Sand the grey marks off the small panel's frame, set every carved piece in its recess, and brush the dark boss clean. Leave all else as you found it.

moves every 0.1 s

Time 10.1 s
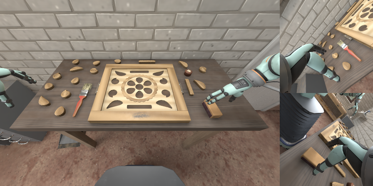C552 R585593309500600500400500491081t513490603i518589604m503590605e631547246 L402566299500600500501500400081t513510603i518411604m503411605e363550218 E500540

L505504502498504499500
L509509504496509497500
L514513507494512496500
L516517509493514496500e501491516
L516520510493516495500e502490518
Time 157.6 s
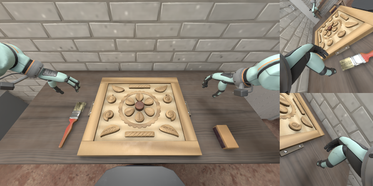C552 R575587320500600500467500594044t513511605i517567606m503567606e631536241 L420587318500600500404500473048t512491604i518431606m503430605e368557249 E500540

done
